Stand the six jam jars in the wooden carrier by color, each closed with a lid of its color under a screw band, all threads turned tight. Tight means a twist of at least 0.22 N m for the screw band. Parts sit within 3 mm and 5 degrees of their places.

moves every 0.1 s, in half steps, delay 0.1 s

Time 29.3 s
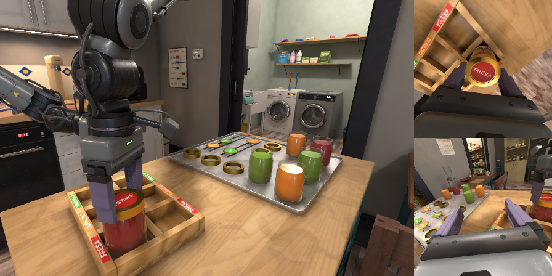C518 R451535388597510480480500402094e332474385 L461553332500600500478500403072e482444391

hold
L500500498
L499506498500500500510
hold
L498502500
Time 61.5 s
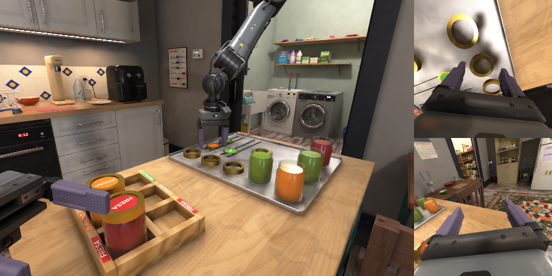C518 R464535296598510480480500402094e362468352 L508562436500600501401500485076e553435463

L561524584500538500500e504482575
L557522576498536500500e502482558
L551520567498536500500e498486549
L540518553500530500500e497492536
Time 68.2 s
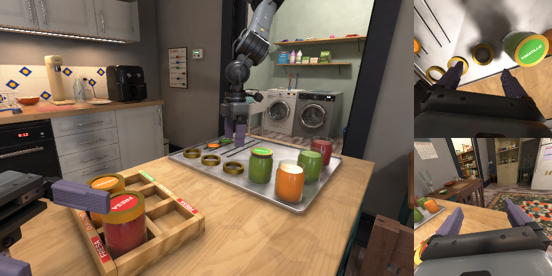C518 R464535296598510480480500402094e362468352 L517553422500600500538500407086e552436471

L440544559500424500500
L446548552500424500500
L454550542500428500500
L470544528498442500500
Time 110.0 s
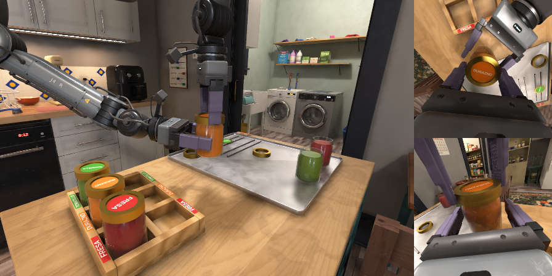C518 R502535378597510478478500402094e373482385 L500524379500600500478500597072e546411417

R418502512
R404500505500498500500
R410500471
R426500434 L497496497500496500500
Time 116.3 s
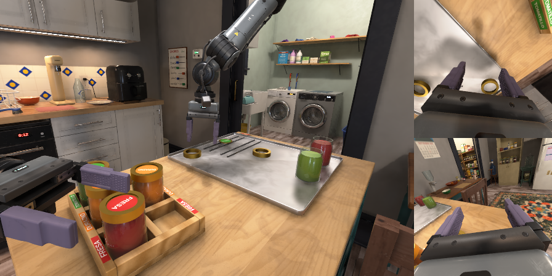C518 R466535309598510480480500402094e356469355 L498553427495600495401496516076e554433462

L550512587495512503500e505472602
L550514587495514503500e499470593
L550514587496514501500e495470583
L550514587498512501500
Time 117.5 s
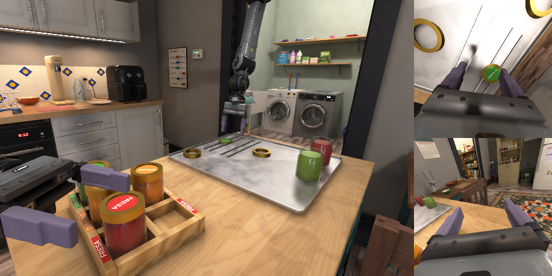C518 R466535309598510480480500402094e356469355 L531562486489599488410496544076e550419498

L550514589498512500500e491512510
L551514585496512501500
L550514587496512501500
L548514586496512501500
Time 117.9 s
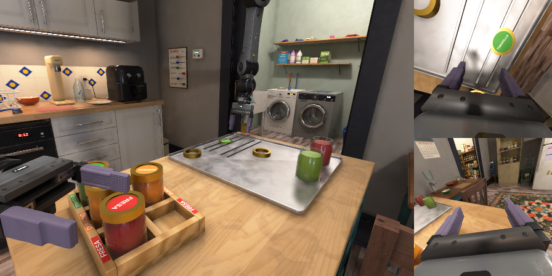C518 R466535309598510480480500402094e356469355 L543565506488598487415496552076e548423500

L546512580496512499500
L542512570496512499500
L533510556496510499500
L523506541498506500500
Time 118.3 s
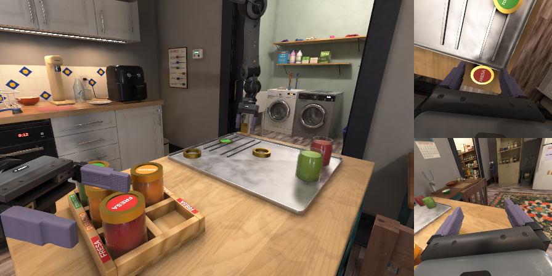C518 R466535309598510480480500402094e356469355 L552568523486598485420498560076e543434501

L512502519
L505500505
hold
hold
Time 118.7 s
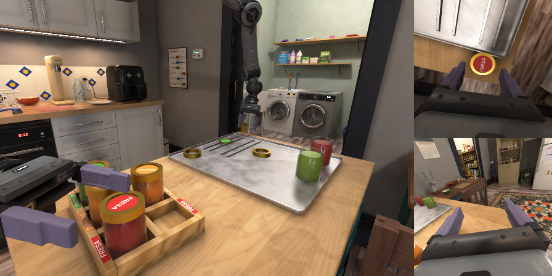C518 R466535309598510480480500402094e356469355 L555568527486598484421498562076e541436502

L499512498498500501500
L497524495
L491530494
L493530494
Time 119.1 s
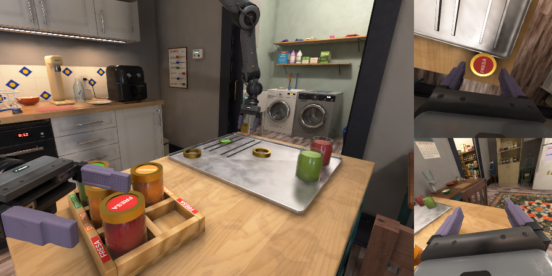C518 R466535309598510480480500402094e356469355 L554572526485597483421498562076e538441502

L497524497
L498514500500500500479
hold
L500502500
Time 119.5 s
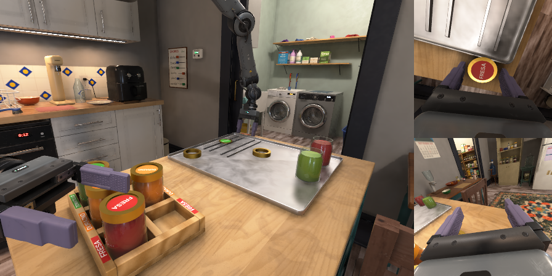C518 R466535309598510480480500402094e356469355 L553576525485597483421498562076e535446502

hold
hold
hold
L502496499
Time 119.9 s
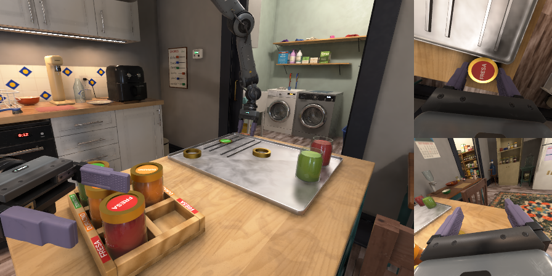C518 R466535309598510480480500402094e356469355 L553576525485597483421498562063e534446502

L506482493
L511464482500498500500
L525458457504488501500
L538462433507474504500
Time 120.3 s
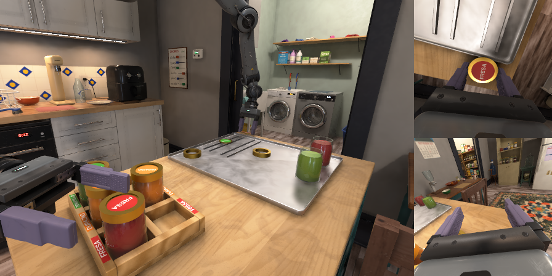C518 R466535309598510480480500402094e356469355 L555571522485598484420498560063e543436500

L544466416509462504500
L545470412510456502500
L547472411510452502500
L547472411512450503500
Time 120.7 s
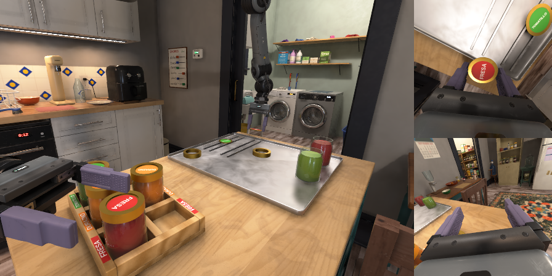C518 R466535309598510480480500402094e356469355 L565564504488598486406493533063e550422497

L549474411512450503500
L549476411510450502500
L547476411508452500500
L547476411508452500500
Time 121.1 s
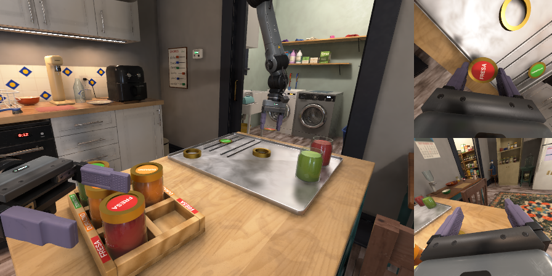C518 R466535309598510480480500402094e356469355 L576558484491599490401490494063e552418494

L549478413510450501500
L549478411510450501500
L547478411509450498500
L547480411507450498500
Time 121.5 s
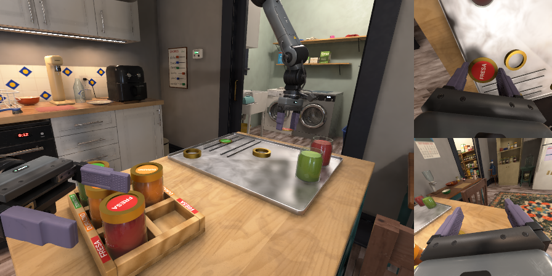C518 R466535309598510480480500402094e356469355 L587553464494600494410492456063e554420487

L549480411507450498500
L549480411507450498500
L546480417507450498500
L539482427507452498500
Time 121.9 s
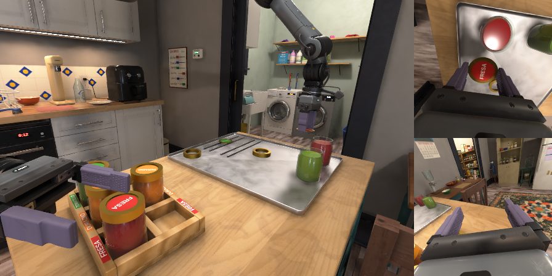C518 R466535309598510480480500402094e356469355 L598548444497600497434496425063e556425473

L531488444505462497500
L520492460503474497500
L511496480501486496500
L503498495500496498500
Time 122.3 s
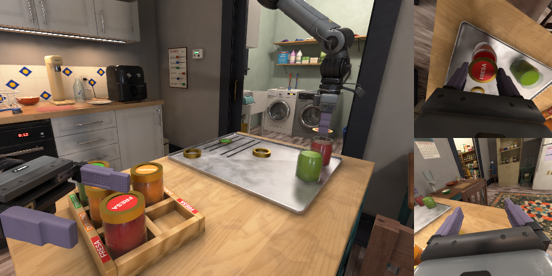C518 R466535309598510480480500402094e356469355 L604545433500600500456500410063e556428464

hold
hold
L500512502
L501524502
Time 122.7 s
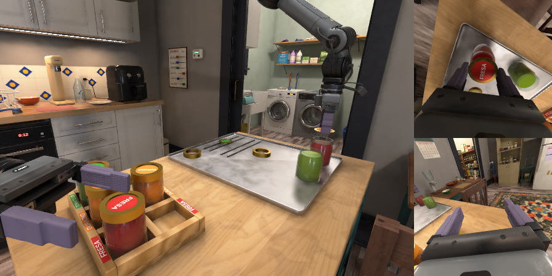C518 R466535309598510480480500402094e356469355 L604545433500600500456500410063e555428464

L500532500
L500532498
L500522500
L500510502500500500513
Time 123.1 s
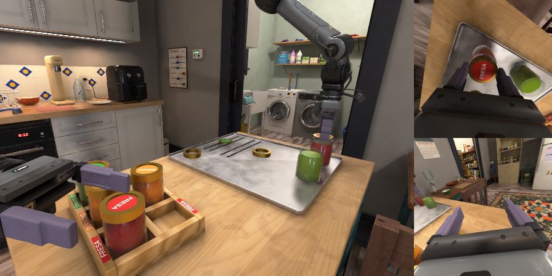C518 R466535309598510480480500402094e356469355 L604552433500600500456500410063e553434459

hold
L500504500
hold
hold
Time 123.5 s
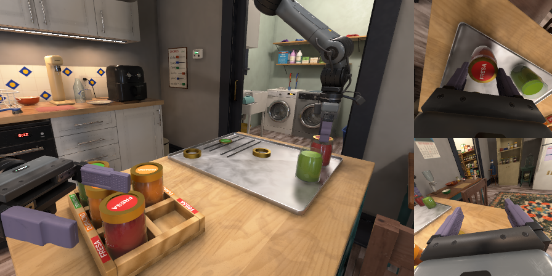C518 R466535309598510480480500402094e356469355 L605553433500600500457500410069e553434458

L498502500
L498496500
L495482503
L485470509500496500510
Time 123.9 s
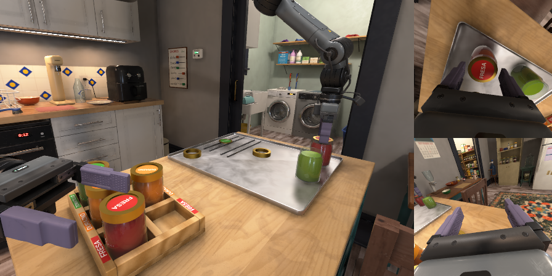C518 R466535309598510480480500402094e356469355 L604552433500600500456500410076e554433461

L459482523500476500500
L432504532500454500500
L420522540500432500500
L420530540500416500500
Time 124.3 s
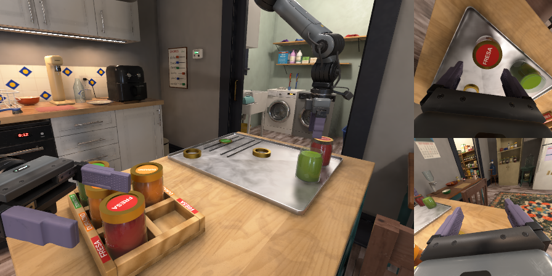C518 R466535309598510480480500402094e356469355 L593550439500600500480500402086e555427476

L420534540500410502500e493498544
L420538538500408502500
L422540538500408500500
L422542538500410500500
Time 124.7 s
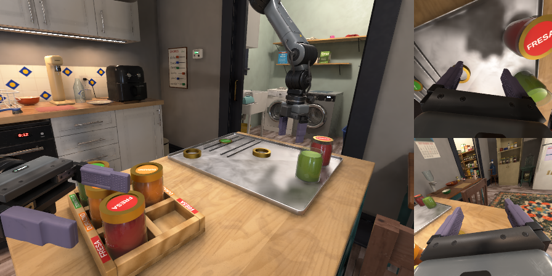C518 R466535309598510480480500402094e356469355 L575558447500600500548500412086e552428485

L429540536500410500500
L439536530500412500500
L451528523500428500500
L465520516500450500500
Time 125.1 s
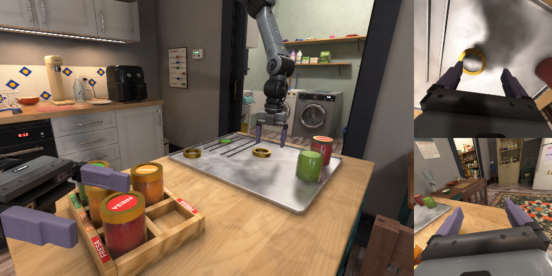C518 R466535309598510480480500402094e356469355 L560567455500600500592500461086e549432490

L482510508500474500500
L495504503500492500500
hold
hold
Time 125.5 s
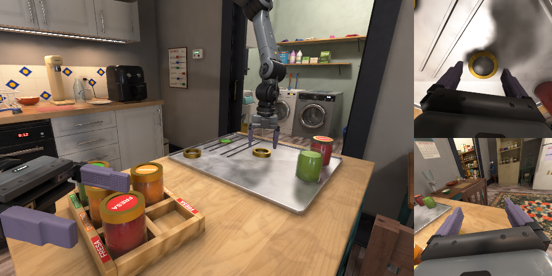C518 R466535309598510480480500402094e356469355 L557569456500600500597500478086e549433490

L500518500
L500536500
L498536500
L500526500500500500473
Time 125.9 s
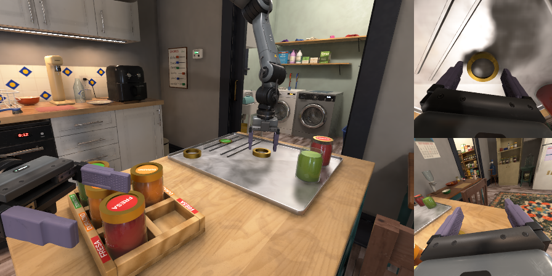C518 R466535309598510480480500402094e356469355 L557574456500600500597500477086e547437488

hold
L500504502
hold
L500500500
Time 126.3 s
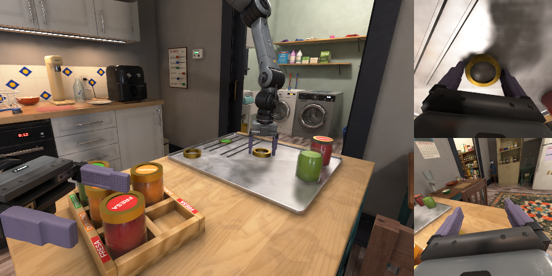C518 R466535309598510480480500402094e356469355 L557576456500600500597500477072e547439488

hold
L500496500
L502476499
L507454498500496500500
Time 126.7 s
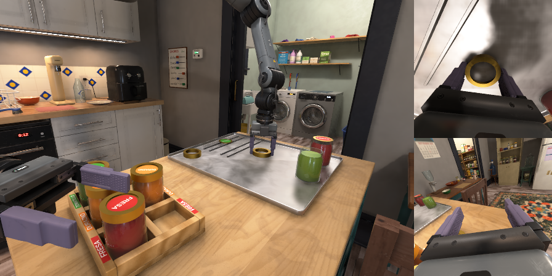C518 R466535309598510480480500402094e356469355 L556576456500600500597500477072e547437488

L528438486500476500500
L552430474500454500500
L568432466500432500500e515464498
L578440462500416502500e514476487
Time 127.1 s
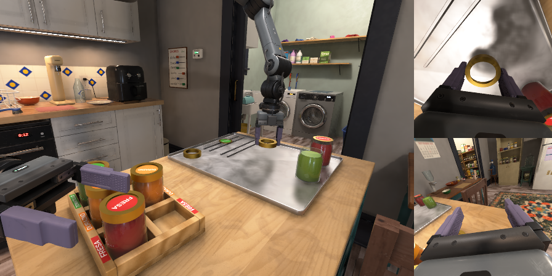C518 R466535309598510480480500402094e356469355 L565561452500600500600500503072e551428490

L584446459500412500500
L587450458500410500500
L587458456500410500500
L588464454500410500500
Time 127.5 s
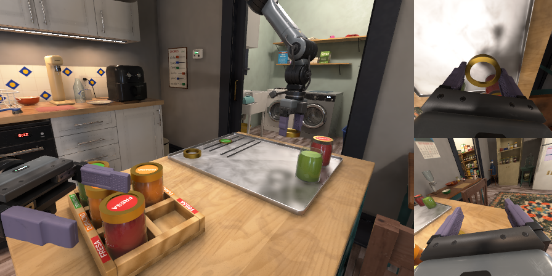C518 R466535309598510480480500402094e356469355 L584549443500600500575500566072e552428485

L585474456500410500500
L578488462500414500500
L552508472502430500500
L531520485502450499500
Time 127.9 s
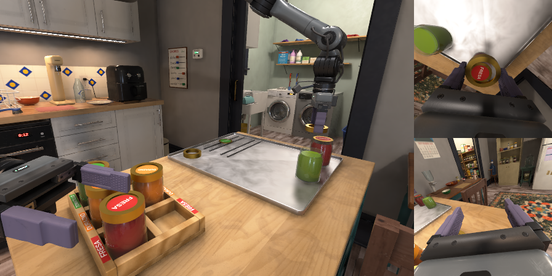C518 R466535309598510480480500402094e356469355 L602545434499600499519501598072e552436469

L516518496500474498500
hold
hold
hold
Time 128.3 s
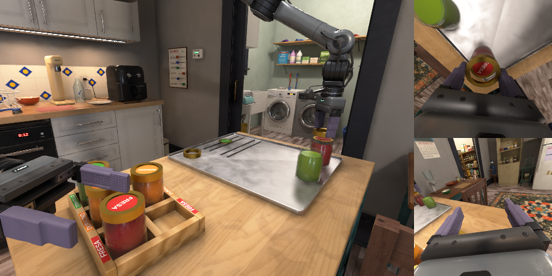C518 R466535309598510480480500402094e356469355 L604548433500600500501500600072e551438464

L500506500
L500514500
L500522500
L500528500
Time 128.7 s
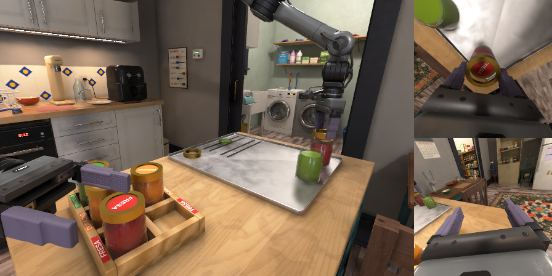C518 R466535309598510480480500402094e356469355 L604550433500600500502500600072e550440461

L500522500
L500512498
hold
hold
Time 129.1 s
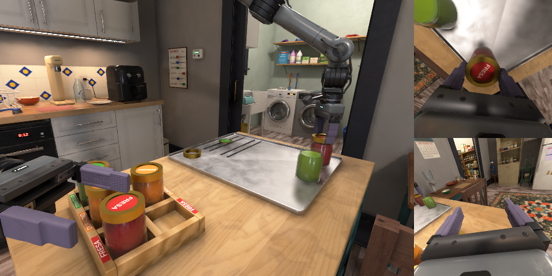C518 R466535309598510480480500402094e356469355 L605553433500600500502500600072e549442457

hold
L498504501500526498500
L498504501500556498500
L498506501500580500500
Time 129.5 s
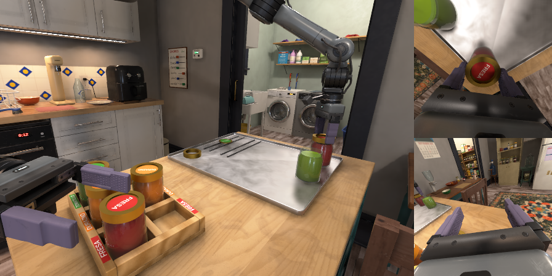C518 R466535309598510480480500402094e356469355 L605553433500600500516500599072e550441458

L500506502500596500500
L500506502500604500500
L498506501500604500500
L498506501500604500500e506482500
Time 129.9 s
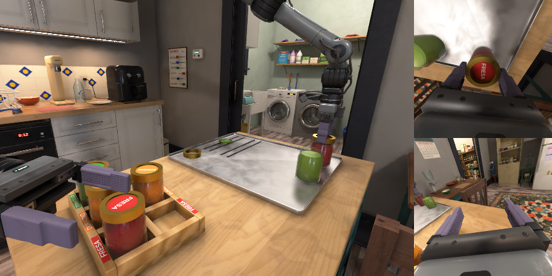C518 R466535309598510480480500402094e356469355 L605554433500600500577500563072e550439457

L498506501500604500500
L498506501500606500500
L498506501500604498500
L496506501500604498500
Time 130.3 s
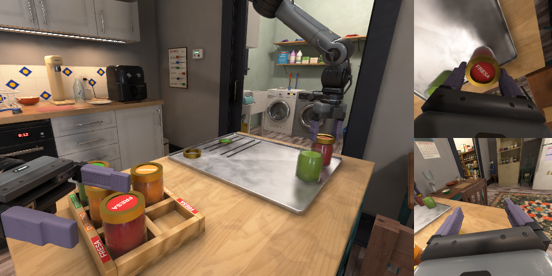C518 R466535309598510480480500402094e356469355 L605554433500600500599500489072e552435457

L498506501500604500500
L498506501500604500500
L497506503500606498500
L497506503500606498500
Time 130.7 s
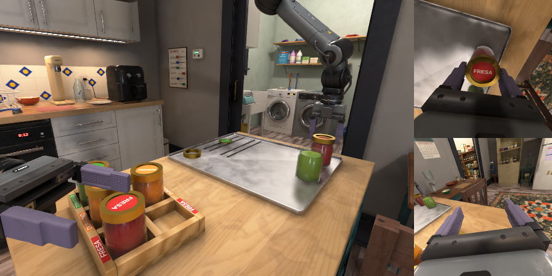C518 R466535309598510480480500402094e356469355 L605554433500600500562500421072e553433456

L497506503500604500500
L497506503500604500500
L497506503500604500500
L497506503500604500500e500498498
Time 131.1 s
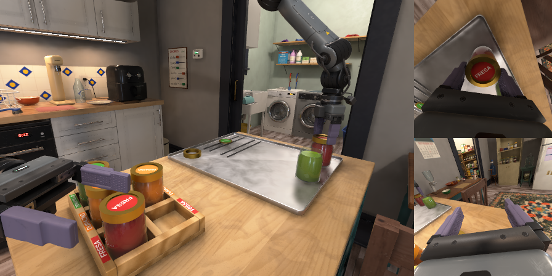C518 R466535309598510480480500402094e356469355 L605554433500600500487500401072e554430454

L497506503500604500500
L497506503500604500500e498504501
L498506501500604500500e497508503
L495506503500604500500e499506504
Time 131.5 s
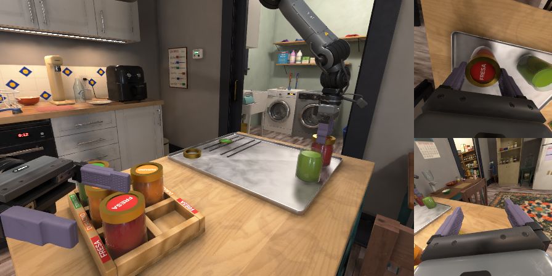C518 R466535309598510480480500402094e356469355 L605554433500600500420500440072e554430454

L495506503500602500500
L497506503500588500500e500504500
L498506501500572500500
L497506503500550500500
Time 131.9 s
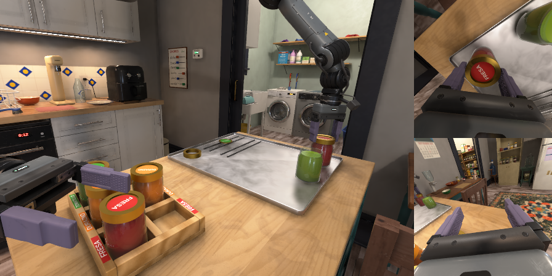C518 R466535309598510480480500402094e356469355 L605554433500600500400500506072e554430454

L498502501500530500500e499504504
L498482501500514500500
L496458501500502500500
L489428495500484500500
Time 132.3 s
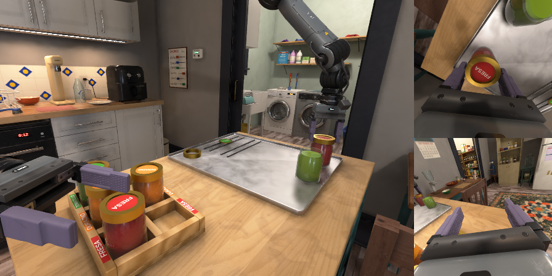C518 R465535309598510480480500402094e356469355 L604552433500600500403500526072e556426458

L473412485500466500500
L453414474500452502500
L435426465500442502500
L423440460500436502500
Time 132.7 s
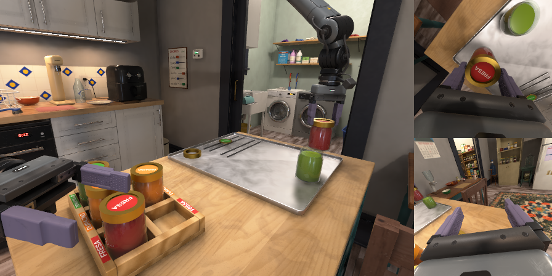C518 R466535309598510480480500402094e356469355 L596534429500600500400500497072e559412471

R501500504 L418452457500436502500
R503500521 L414460456500436500500
R504500542 L411466453500436500500
R506500567 L408474454500436502500
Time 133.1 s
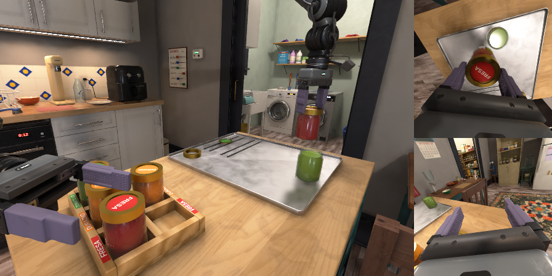C518 R466535312598510480480500402094e354470356 L578524419501600500414501450072e559410475

R509500587 L409478452500436502500
R513500596 L408482454500436500500
R514500600 L409484452500436500500e503506466
R514500599 L409488452500436502500e502508453
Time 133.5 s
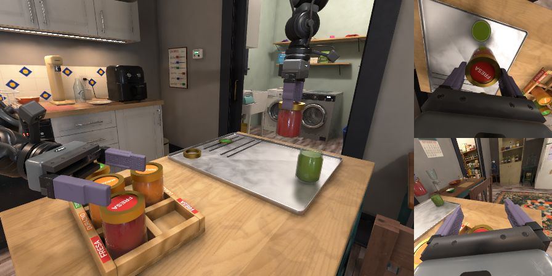C518 R468535332597510480480500402094e349472362 L557520409501600500448500415072e560411469

R516500599 L409490452500436500500e499514446
R521500598 L407492452500436500500e496520441
R525500599 L407496452500436502500e494516435
R527500596 L409498452500436502500e489516427
